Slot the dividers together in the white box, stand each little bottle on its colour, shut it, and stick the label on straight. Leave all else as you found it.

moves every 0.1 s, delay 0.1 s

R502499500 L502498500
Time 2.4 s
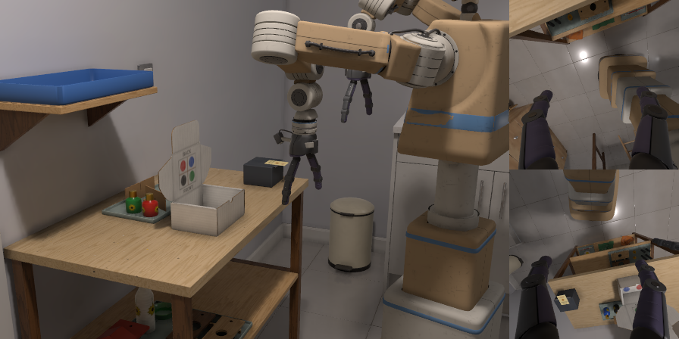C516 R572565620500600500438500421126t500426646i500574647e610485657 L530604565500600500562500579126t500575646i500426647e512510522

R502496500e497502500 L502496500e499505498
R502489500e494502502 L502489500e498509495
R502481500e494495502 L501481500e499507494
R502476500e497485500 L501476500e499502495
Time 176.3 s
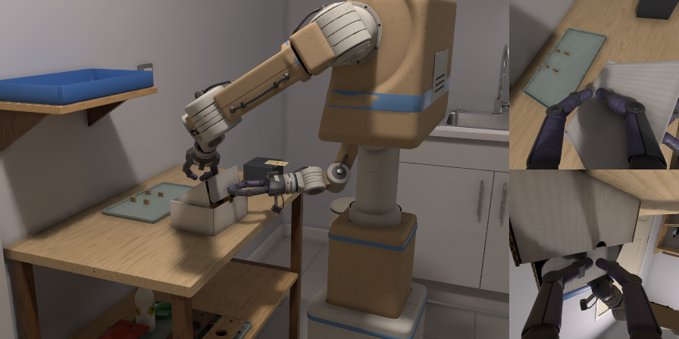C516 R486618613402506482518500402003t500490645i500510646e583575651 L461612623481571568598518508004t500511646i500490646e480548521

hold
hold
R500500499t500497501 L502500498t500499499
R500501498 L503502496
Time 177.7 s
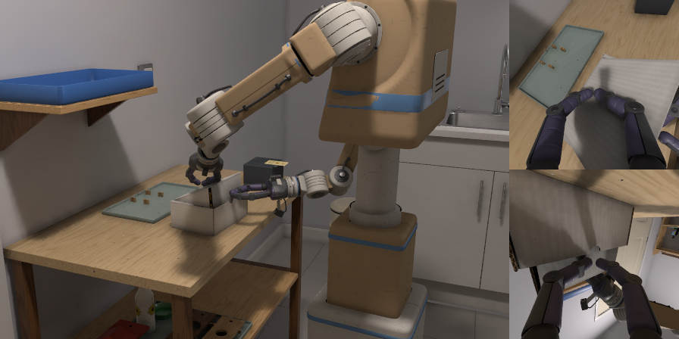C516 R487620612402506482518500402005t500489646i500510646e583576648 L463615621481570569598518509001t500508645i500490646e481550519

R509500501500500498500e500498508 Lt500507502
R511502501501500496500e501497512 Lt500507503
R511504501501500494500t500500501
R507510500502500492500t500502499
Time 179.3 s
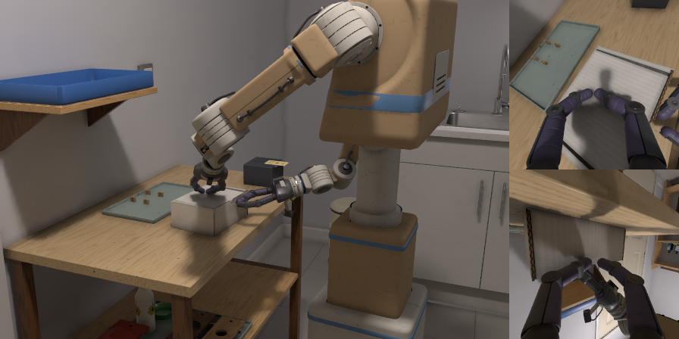C516 R492627613404523482518499402012t500486645i500515646e585574656 L466621620481569570598518509001t500508645i500490646e484553518

R515487517486504499500t500487502 L498499494496506505500t500510505
R513489519484504498500t500490502 L497491493495510508500t500510504
R511491520483505498500 L496485492495513510500t500508503
R508493519482505497500t500496501 L495483494497514510500t500502500
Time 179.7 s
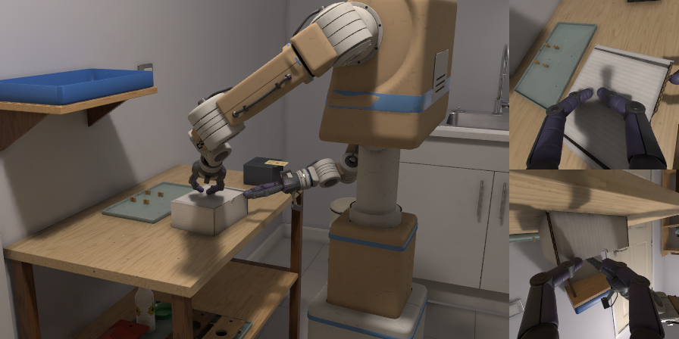C516 R498623619404522482513479403031t500473646i500521647e591572663 L465620618483571568597525499008t500515648i500490646e481550517

R507494518482504497500t500500501e507492515 L496486494498515510500t500494498
R507494518483504497500t500502501 L498491495498515509500t500493497
R507494519482504497500t500506500 L497494495498515510500
R507494519482504497500t500507499 L496495496499514510500
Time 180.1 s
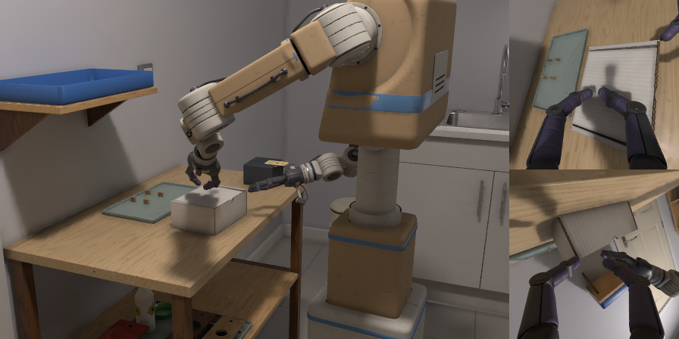C516 R501621628404522483505454411034t500471647i500521647e595568670 L463614616487572569589538477006t500513647i500490646e477545515

R508495520483505496500 L497496495499514509500t500499500
R511497526483505496500 L497496495499515509500
R514498532483504496500 L497497495498515509500e495488502
R518499539483504496500t500501500 L497496495498514510500e495488503
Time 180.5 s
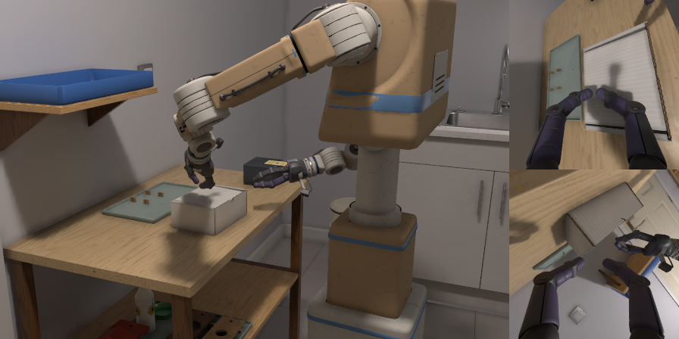C516 R504619638404523484496431427027t500478646i500521647e601565675 L462613614492571570575550457004t500511646i500490646e475541514

R521500543483504496500 L498496495499514510500e496490502
R523501545483504496500 L497496495499515509500
R522501544483504496500 L497496495499515509500
R522501545483505496500 L498497494499515509500
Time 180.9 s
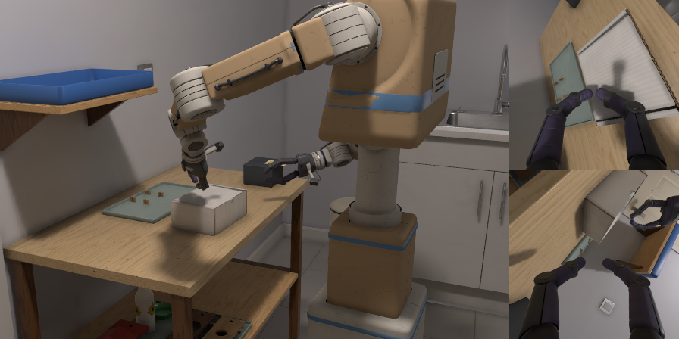C516 R513620657405525483487415448026t500478646i500521647e609557683 L460612613497572570556559441004t500511646i500490646e473536514

R522500545483505496500 L497496494499514510500
R523501546483505495500 L497496495498514510500
R521500545483504496500e505493505 L497496495498514509500
R522500546483504496500e502497502 L497497495498515509500
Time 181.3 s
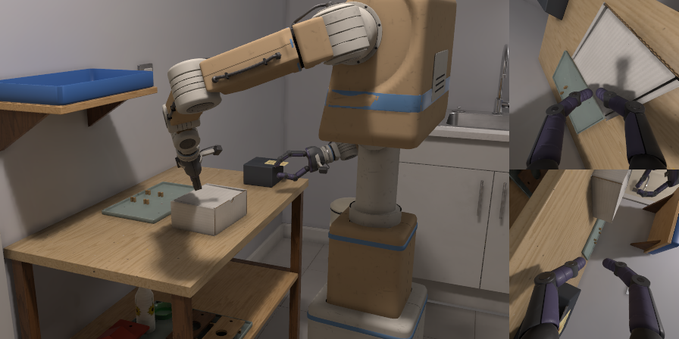C516 R523621677405527483478406473026t500479646i500521647e616551686 L459611611502573568532564430004t500511646i500490646e472533515

R522500545483505496500 L496496494499515510500
R521501543484505496500 L497496494499515510500
R518501538485504496500 L498497494499514509500
R514500529488503497500 L498497496499511507500
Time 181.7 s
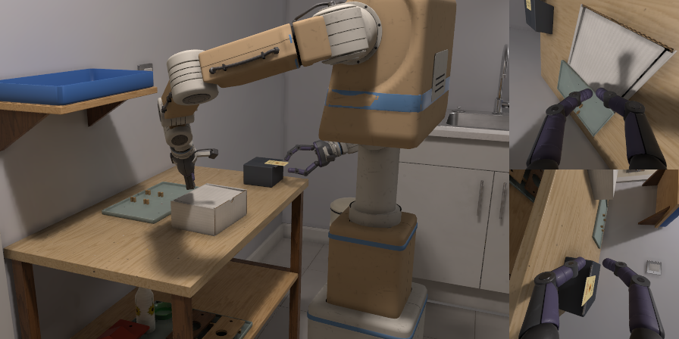C516 R533622698406528482471404499026t500479646i500521647e617552686 L457610609506575566505565425004t500511646i500490646e471529517

R510499518493502498500 L499497497499508505500
R505499508497502499500 L500498497
R501498501 L500498498500501501500
R500498498500500500500
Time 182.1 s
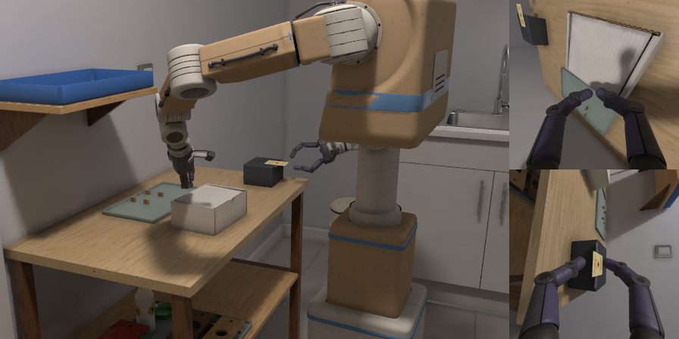C516 R537622708406529481468406513026t500479646i500521647e616555683 L456610608508577564490564424004t500511646i500490646e470527518

hold
hold
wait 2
R500497498 L501498498
hold
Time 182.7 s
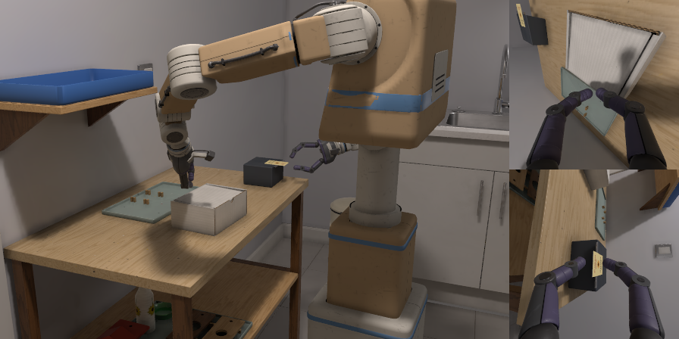C516 R537622707406529481468406513026t500479646i500521647e616555683 L456610608508577564490564424004t500511646i500490646e470527518

hold
R500498498 L501499498
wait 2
R498498500
R495499501
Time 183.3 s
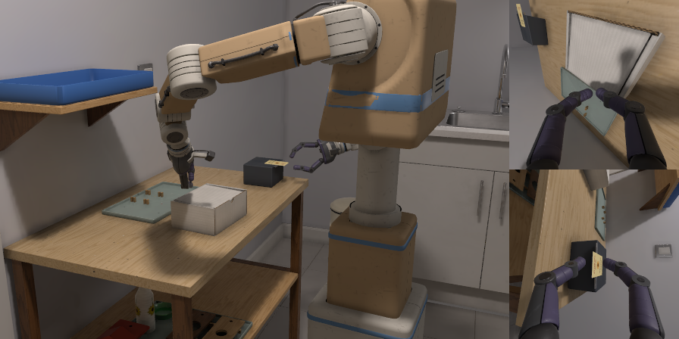C516 R537622707406529481468406513026t500479646i500521647e616554684 L456610608508577564490564424004t500511646i500490646e470527518

R491501502
R489501504
R488501504
R489501504
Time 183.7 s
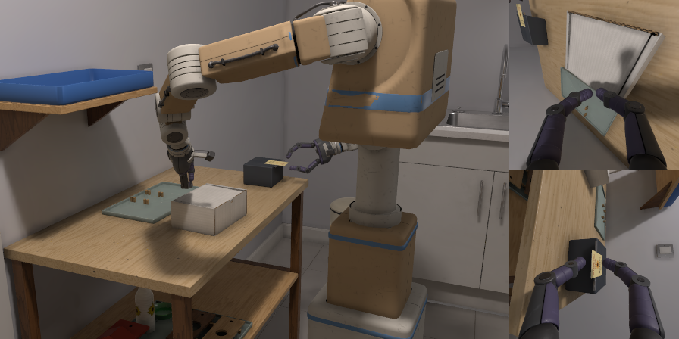C516 R533623709406529481468406513026t500479646i500521647e612557683 L456610608508577564490564424004t500511646i500490646e470527518

R491500502
R493499501
R497499500
hold
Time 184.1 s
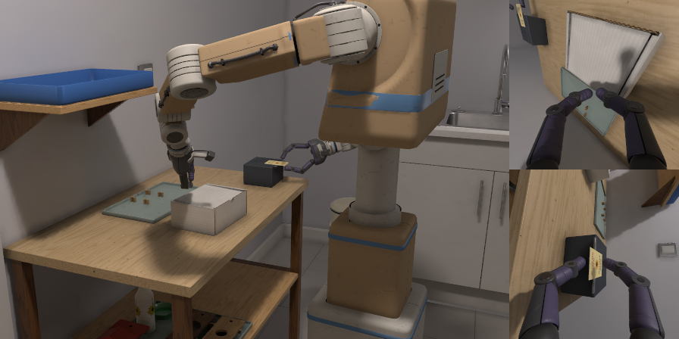C516 R529624711406529481468406513026t500479646i500521647e606559681 L456610608508577564490564424004t500511646i500490646e470527518

hold
Rt500505500i500495500
hold
Rt500506500i500495500
Rt500505500i500495500
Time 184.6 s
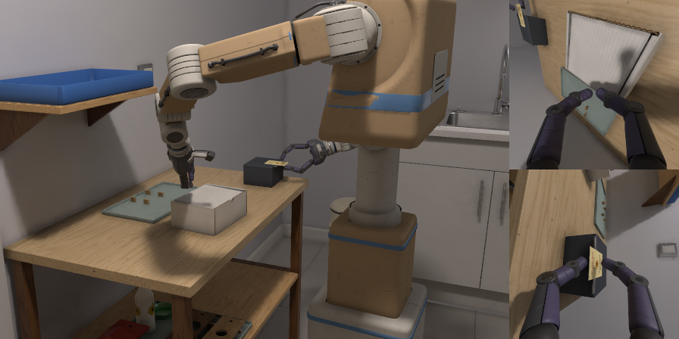C516 R529624711406529481468406513021t500481646i500519647e606559681 L456610608508577564490564424004t500511646i500490646e470527518

Rt500505500i500495500
Rt500505500i500495500
Rt500506500i500495500
Rt500505500i500495500
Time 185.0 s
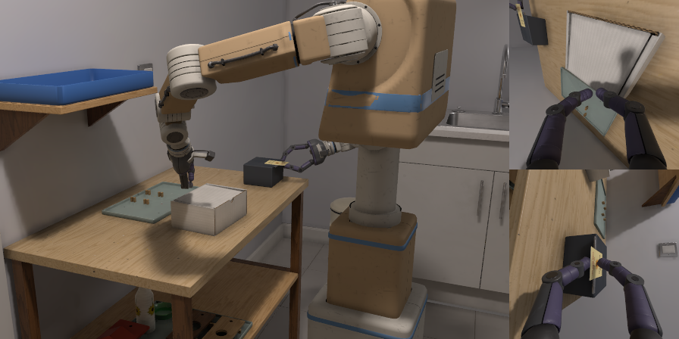C516 R529624711406529481468406513007t500489646i500512647e606559681 L456610608508577564490564424004t500511646i500490646e470527518

Rt500505500i500495500
Ri500495500
Rt500503499i500495498
Rt500506496i500491495
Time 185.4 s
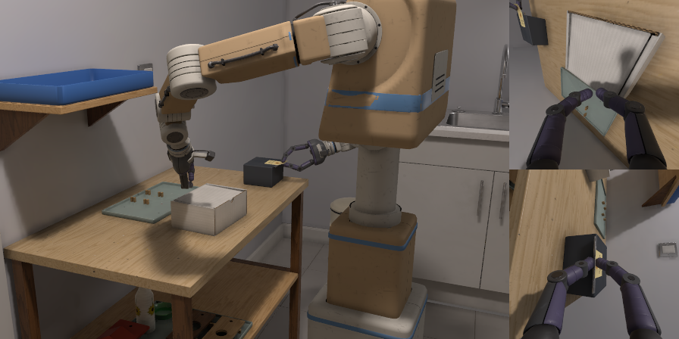C516 R529624711406529481468406513000t500494647i500509648e606559681 L456610608508577564490564424004t500511646i500490646e470527518

Rt500509495i500487493
R500495498
R501492499
R502487499500500499500
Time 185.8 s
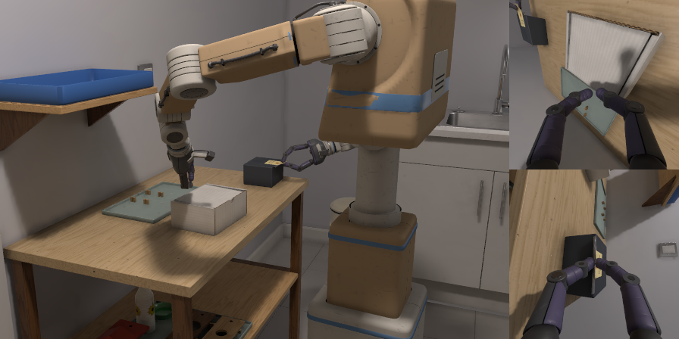C516 R528624711406529481468406513000t500494646i500507646e606559681 L456610608508577564490564424004t500511646i500490646e470527518

R503482498500500498500
R502478497499500497500
R502476498498500496500
R502479498498500495500
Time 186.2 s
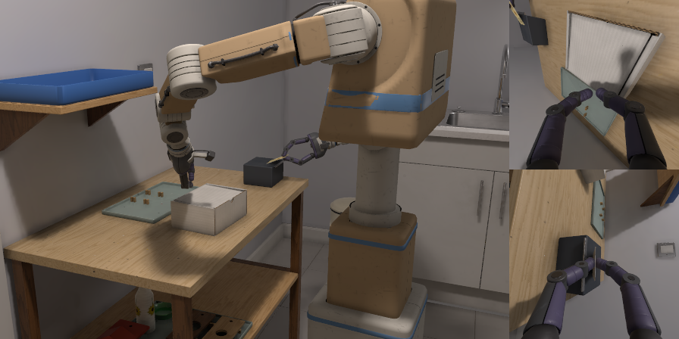C516 R529619711407531481466407514000t500495646i500507646e613549688 L456609608508577564490564424004t500511646i500490646e470527518

R502484498
R502491498499499499500
hold
hold
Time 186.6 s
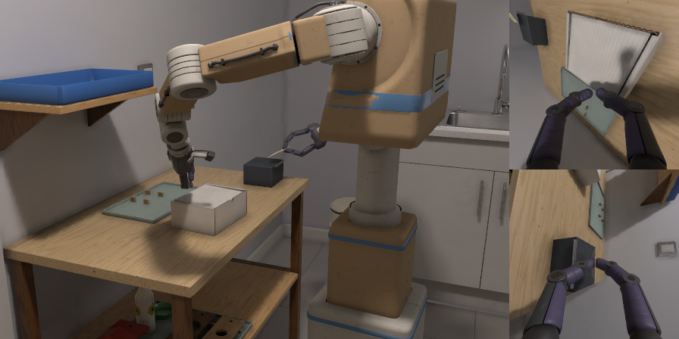C516 R530611710409536481461409516000t500495645i500507646e617540693 L456610608508577564490564424004t500511646i500490646e470527518

R500498498
hold
R500498497
R497498492
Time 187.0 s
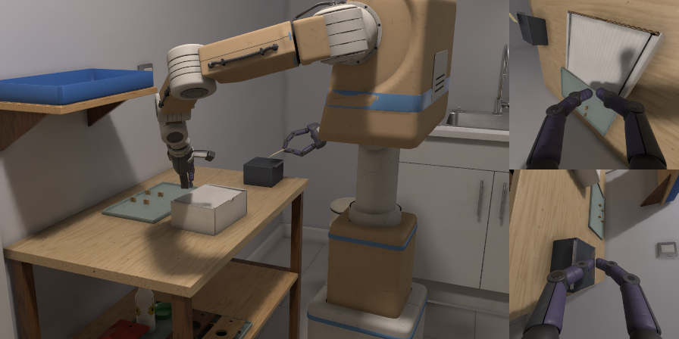C516 R530611710409536480461409516000t500495645i500507646e617540693 L456610608508577564490564424004t500511646i500490646e470527518

R492497484500501499500e496495504
R485496473
R479496463500501499500
R476496457499501499500
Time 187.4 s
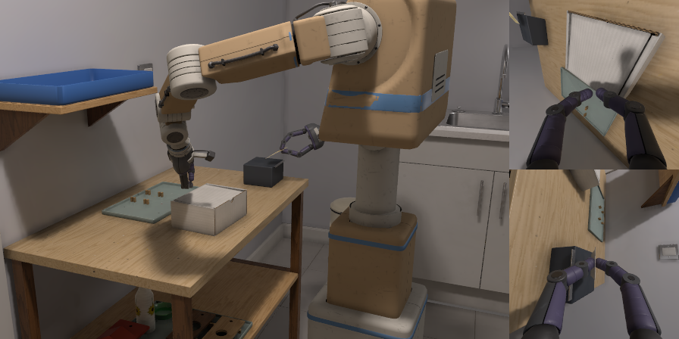C516 R526611704409536481461410517000t500495645i500507646e616538694 L456610608508577564490564424004t500511646i500490646e470527517

R475496455499501498500
R474495455
R475495456499500499500
R475496455499501499500
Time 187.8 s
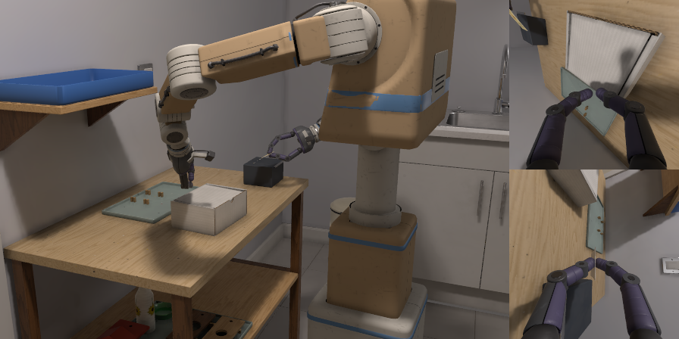C516 R514610685409538482459411518000t500495645i500507646e614539694 L456610608508577564490564424004t500511646i500490646e470527517

R474496454499501498500e479513496
R474496455499501498500e476514494
R475497455e476517491
R474498454499501499500e474520488
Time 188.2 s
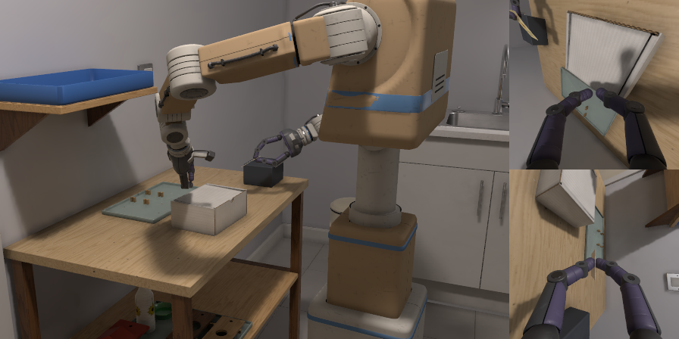C516 R502609666410540483457412520000t500495645i500507646e606544692 L456610608508577564490564424004t500511646i500490646e470527518

R474500455499501498500e472520485
R475500455499501498500e471520482
R475499456499501499500e470519480
R475499455499501499500e468519477
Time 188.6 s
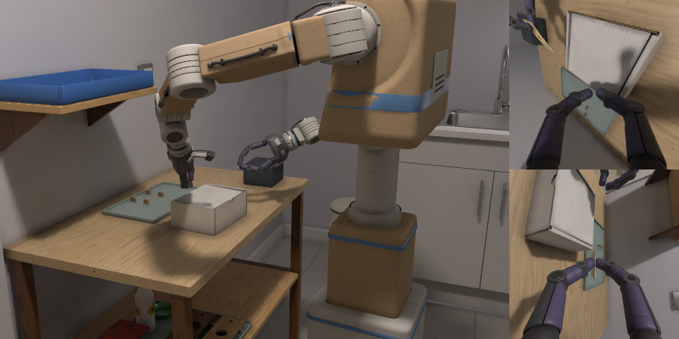C516 R490609646411542483456413522000t500495645i500507646e594553686 L456609608508577564490564424004t500511646i500490646e470527518

R475500456499501499500e469517474
R475500457499501499500e469515472
R478499462499501498500
R484499470
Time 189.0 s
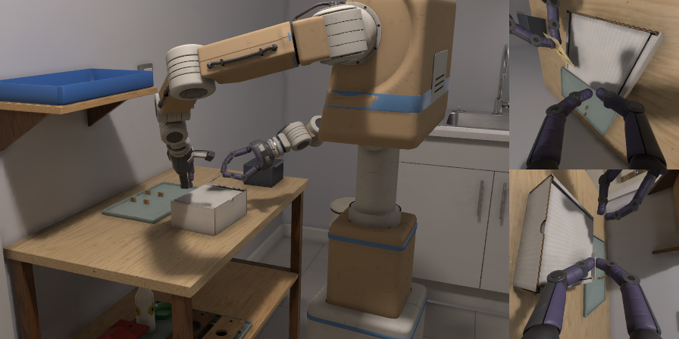C516 R479610627411542484455414525000t500495645i500507646e581561674 L456610608508577564490564424004t500511646i500490646e470527518

R490499480
R497499491
hold
hold
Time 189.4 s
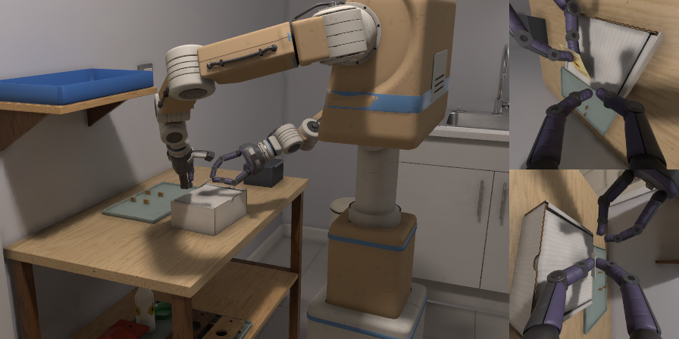C516 R473610618411544484454415525000t500495645i500507646e575564667 L456610608508576564490564424004t500511646i500490646e470527517

hold
hold
R501499501
R502499501
hold
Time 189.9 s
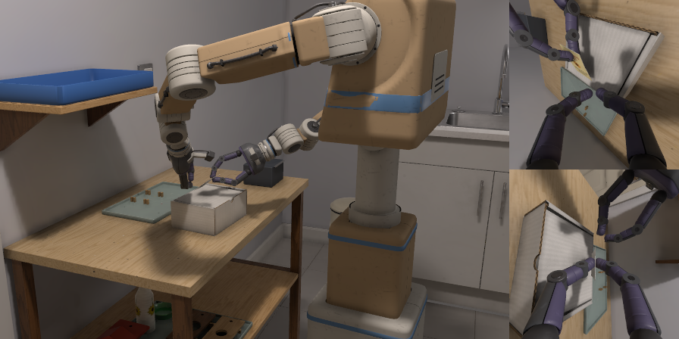C516 R473610618411544484454415525000t500495645i500507646e575564668 L456610608508576564490564424004t500511646i500490646e470527517

hold
hold
R501502499500501500500 L504499505
R501505499 L507501511500499500500
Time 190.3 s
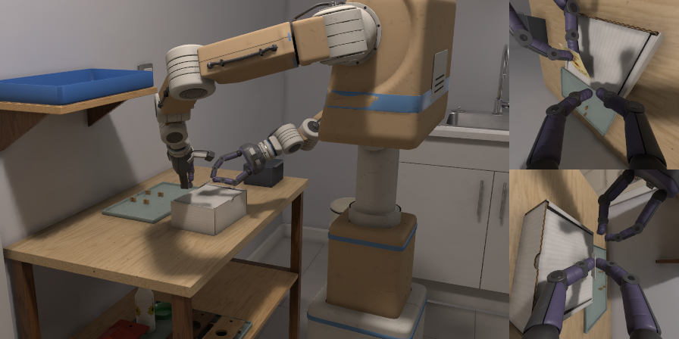C516 R473610618411544484454415525000t500495645i500507646e575564668 L456610608508577564490564424004t500511646i500490646e470527517

R502508499500501500500 L510503517500497500500
R503510499 L512504519500497500500
R503510499 L512506516
R501508499 L510506512500499500500
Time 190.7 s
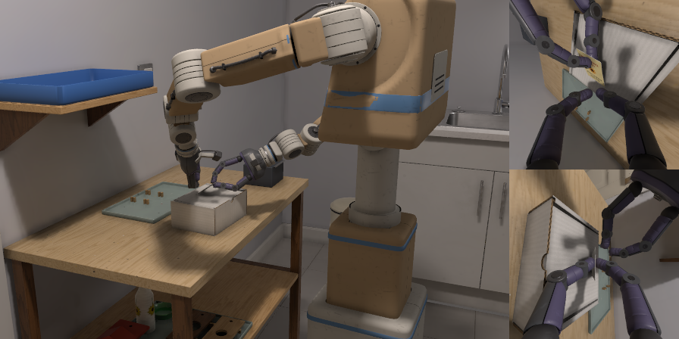C516 R474615618411544485454415526000t500495645i500507646e576565665 L460612615507577564493564424004t500511646i500490646e472529523

R500506499 L509505509
R501504499t500506497i500491496 L506503505
Rt500502499i500497499 L503500502
Rt500499500i500501500
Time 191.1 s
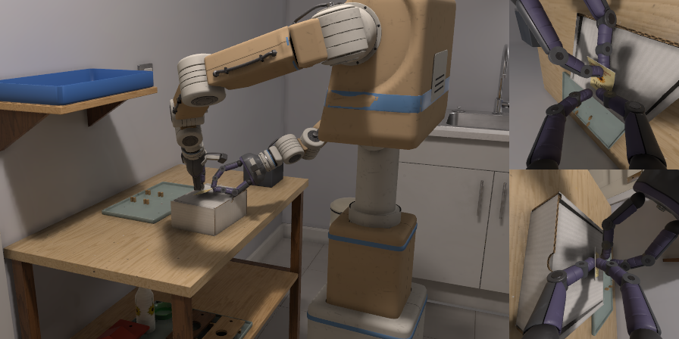C516 R474617618411544485454415526000t500495645i500507646e576567664 L463614619506577564493564424004t500511646i500490646e474532527

R501499500t500497500i500503500 L501499499
Rt500495500i500505500
Ri500504500
Rt500496500i500502500
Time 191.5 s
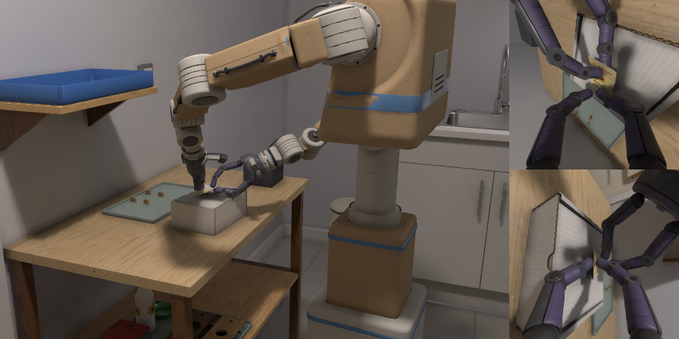C516 R474617618411544485454415526003t500492645i500511646e576567664 L463614619506577564493564424004t500511646i500490646e474532528

hold
Rt500496501 L502499500
Rt500496501 L506502501
L509506503e504503507
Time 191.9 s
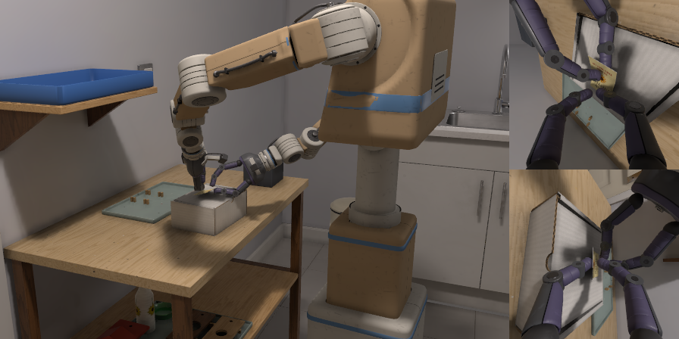C516 R474617618411544485454415526006t500490645i500512646e576566664 L463615619506577564493564424004t500511646i500490646e475532528

L508509502
L505509500
Rt500497500 L503509498
L502509498
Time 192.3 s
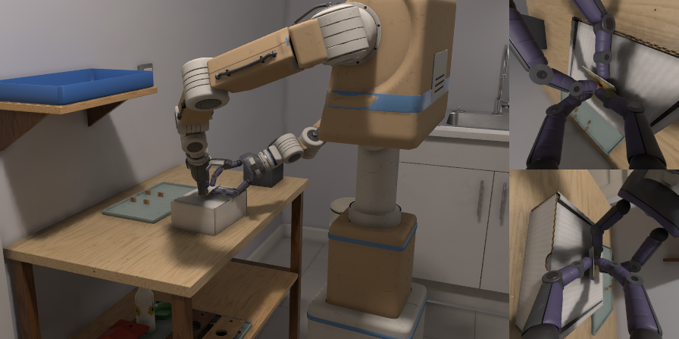C516 R474617618411544486454416527007t500488646i500512646e575566664 L466619620506577564493564424002t500509646i500490646e476534529

L502507498
L503506498t500505502
Lt500508503
Rt500500499 L502503498t500510504
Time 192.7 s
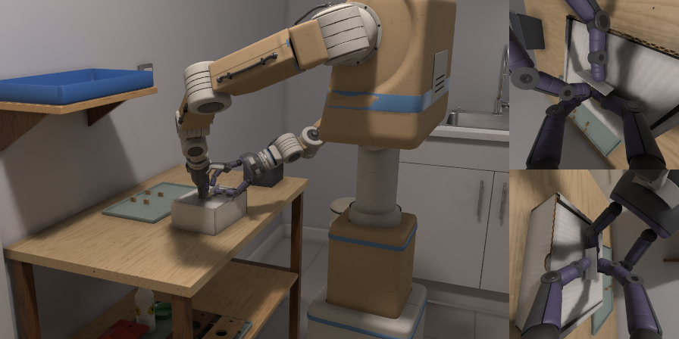C516 R474617618412545485453416526009t500487646i500512646e575566664 L466621620506576564493565424000t500504643i500489646e477536530

Lt500511504
Rt500501500 Lt500512505
R504501499t500501500 Lt500514505
R506501498 Lt500515505
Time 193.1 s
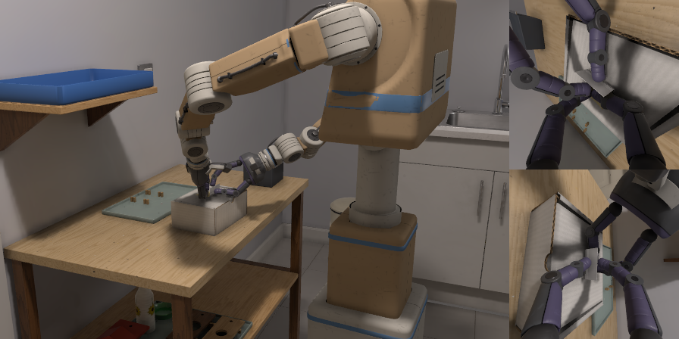C516 R474617618412545485453416526008t500488646i500512646e575566664 L466621620506576564493565424000t500504643i500489646e477536530

R507500496t500501499 Lt500516506
R510499495 L502502498t500517506
R514498493e504501501 L502497498t500518506
R518497491t500504498 L502492499t500518506
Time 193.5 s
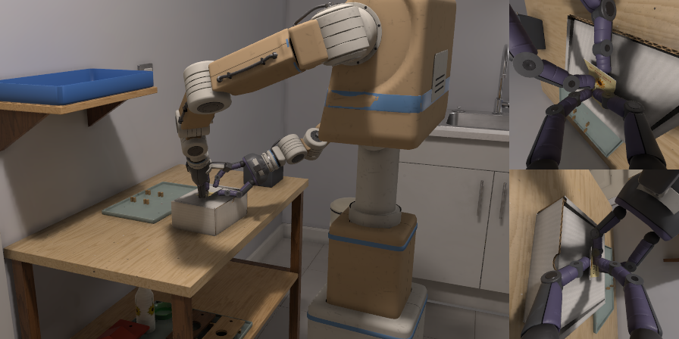C516 R477618616412544486453416526009t500486647i500512646e577567664 L466620620506576564493565424001t500507644i500490646e477536530

R517496491 L501487500t500516505
R513496493 L501486500
R508497496500501500500t500502499 L501490500t500505501
R503498498 Lt500492498
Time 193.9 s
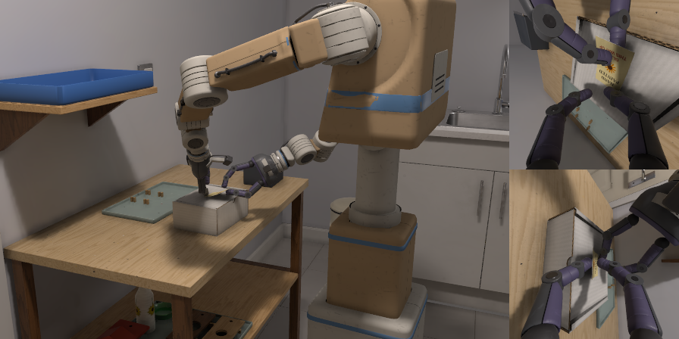C516 R483617613411544486454415526006t500490645i500512646e580568664 L466616620506577564493564424018t500524650i500490646e475533529

Lt500487497
Lt500489497
L501498499
Rt500499501
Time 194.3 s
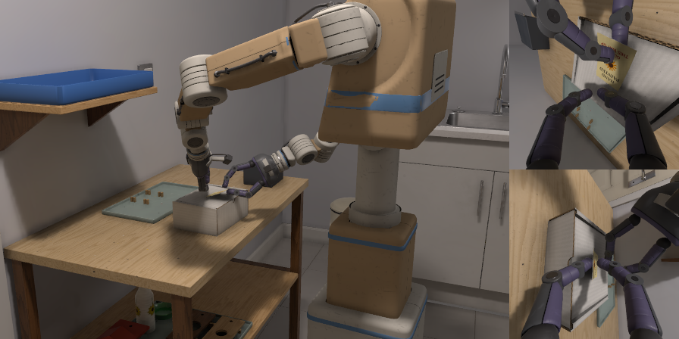C516 R483617613411544486454415527005t500490645i500512646e580568664 L466615620506577564493564424006t500512647i500490646e475532529

hold
hold
hold
hold
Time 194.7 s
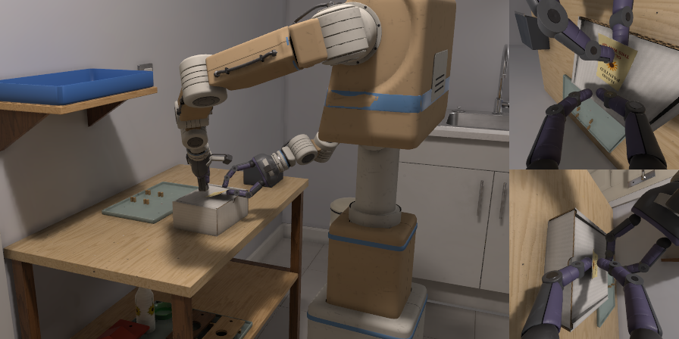C516 R483617613411544486454415527006t500489645i500512646e580568664 L466615620506577564493564424005t500511646i500490646e475532529

R500495499 L497497493
R500491499t500499500 L493495486
R500488499 L488492476
R499485500500499500500 L483490468500499501500e489489474
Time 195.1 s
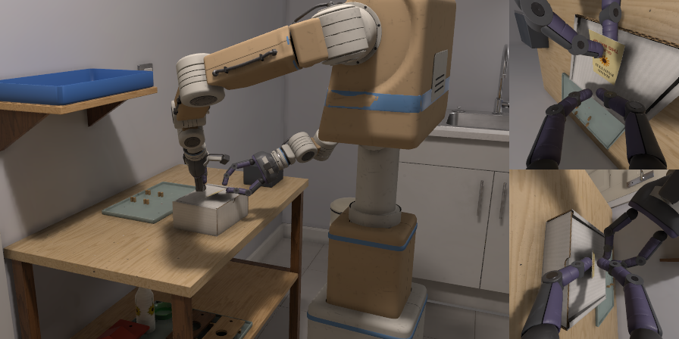C516 R483615613411544486454415527007t500489645i500512646e580568664 L464614616506577564493564424005t500511646i500490646e474531526

R495487502 L481490465e490488472
R491490504 L482490466e493490472
R488494507500499501500 L487492473e495493481
R486496508 L490494482
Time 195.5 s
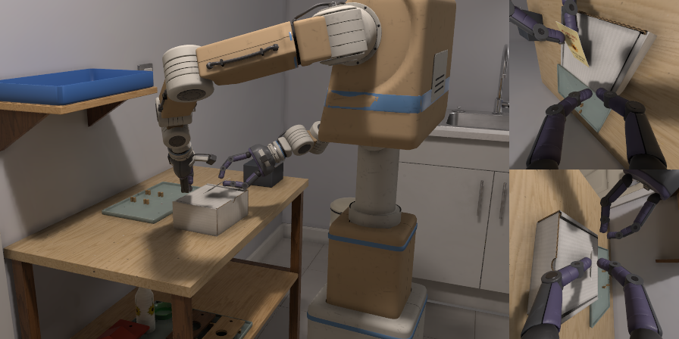C516 R479610615411544485454415526007t500488645i500512646e579566667 L455610602505577564494564424005t500511646i500490646e469527513

R488497507t500501500 L496497492
R491497505
R496498502 L502498500500499500500
L502499500
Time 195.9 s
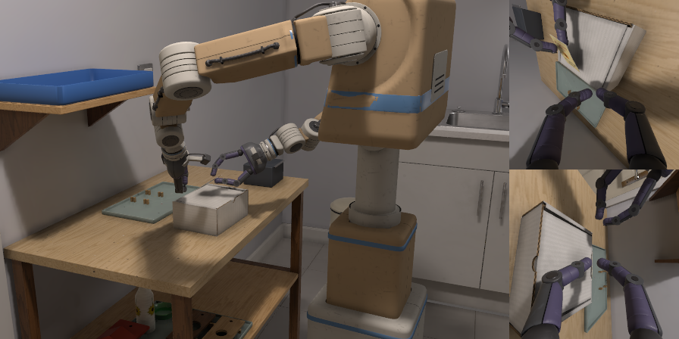C516 R474609617411543485454415526007t500489645i500512646e576564667 L453610599505577564494564424005t500511646i500490646e468525509

hold
hold
hold
hold
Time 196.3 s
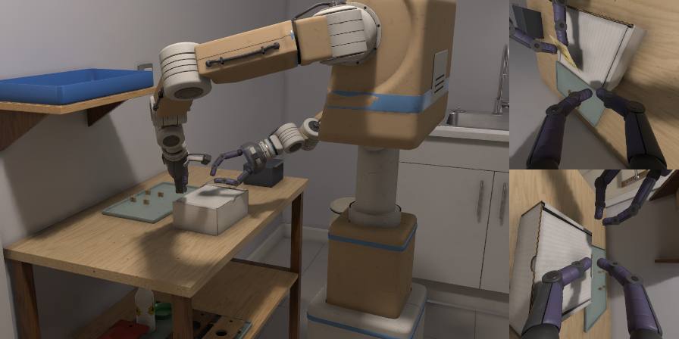C516 R474609617411543485454415526006t500489645i500512646e576564667 L453610599504577564494564424005t500511646i500490646e469525509

Rt500499500
hold
L502498500
hold
